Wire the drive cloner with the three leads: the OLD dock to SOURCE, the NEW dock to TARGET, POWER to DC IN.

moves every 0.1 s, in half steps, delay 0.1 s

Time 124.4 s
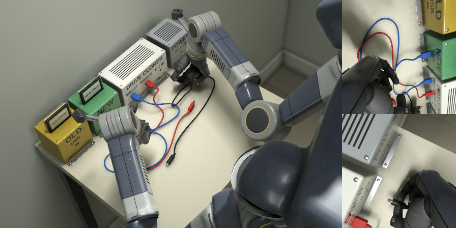C551 R484769493436571471549567556001t518535606i519556608m506545563r490543556l478541552e538728422 L459748449519530593516405528010t518471606i518435608m506457574r490459566l478461560e473731339

hold
hold
R498498504500502500500t501506498i501494496l500500499
R492498509m500500499
R486498514499502498500i501493496
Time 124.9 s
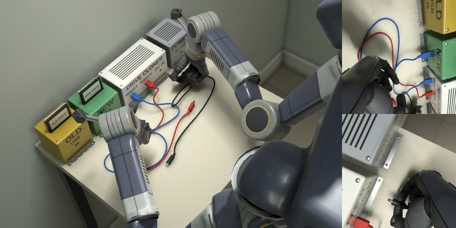C551 R483769494436571471549567556001t518535606i519556608m506545563r490543556l478542551e537728423 L459748449519530593516405528010t518471606i518435608m506457574r490459566l478461560e473731339

R479498518497504497500
R476498521
R479498518499504498500
R486498514
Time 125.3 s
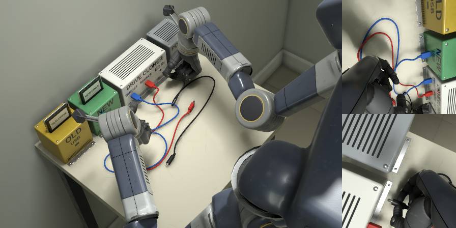C551 R478770498437572472552566554001t518535606i519556608m506545562r490543556l478541551e535724428 L459748449519530593516405528010t518471606i518435608m506457574r490459566l478461560e473731339

R491496511
R494498508
R494498508
R495498507
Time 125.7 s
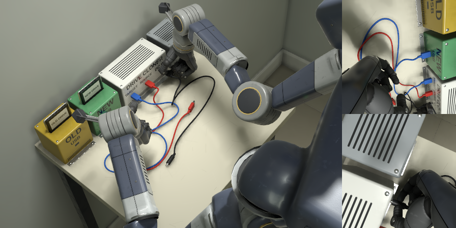C551 R475769500437572472553566553001t517535606i519556608m506545562r490543556l478541551e533722432 L459748449519530593516405528010t518471606i518435608m506457574r490459566l478461560e473731339

Rt502508497i502492496
R497500503t502509496i502491495
Rt503511495i502490494
Rt503512494i502488493
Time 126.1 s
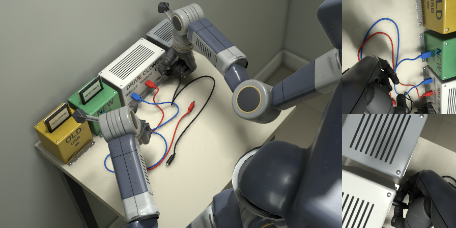C551 R475769500437572472553566553000t516535606i520556608m506545562r490543556l478541551e533721432 L459748449519530593516405528010t518471606i518435608m506457574r490459566l478461560e473731339

Rt503513493i502487492
R500498503t504514493
Rt504517491i504485489m500500501
Rt505521487i505480485
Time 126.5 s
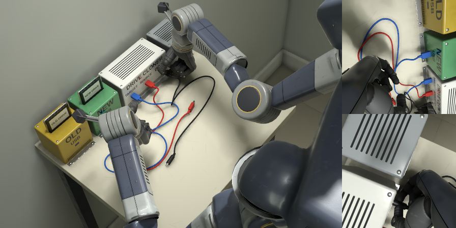C551 R475769500437572472553566553000t516535606i519555608m506545562r490543556l478541551e533721432 L459748449519530593516405528010t518471606i518435608m506457574r490459566l478461560e473731339

R498498504t505522486
R497498505i505479484
R494498508
R492498512t505522486
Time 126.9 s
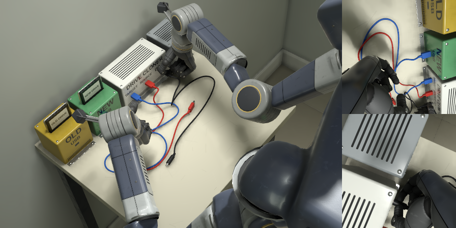C551 R474769500437572472553566553000t517536606i519555608m506545563r490543556l478541551e533721432 L459747449519530593516405527010t518471606i518435608m506457574r490459566l478461560e473731339

R490498513
R489498515
R487498516
R486498514
